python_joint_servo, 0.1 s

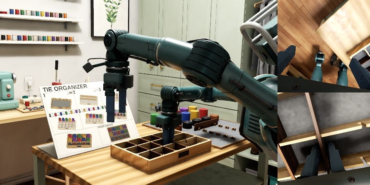R joints 82 50 -80 112 -94 96 98, 422 -200 37, 0 -1 -100, -59 -81 0, 20. L joints 125 27 -112 69 -60 97 -142, 533 183 242, 0 0 -100, 0 -100 0, 110. Torso joints 269. Base. Camera 289 1025 443, 21 -97 -16, -98 -21 2
right.servo_j([1.425, 0.869, -1.392, 1.962, -1.635, 1.674, 1.707])
right.gripper.move(0.020)
left.servo_j([2.181, 0.464, -1.952, 1.197, -1.042, 1.695, -2.479])
left.gripper.move(0.110)
torso.move(0.269)
base.move(0.000, 0.000, 0.000)

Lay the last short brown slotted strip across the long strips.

right.servo_j([1.427, 0.869, -1.390, 1.962, -1.633, 1.676, 1.707])
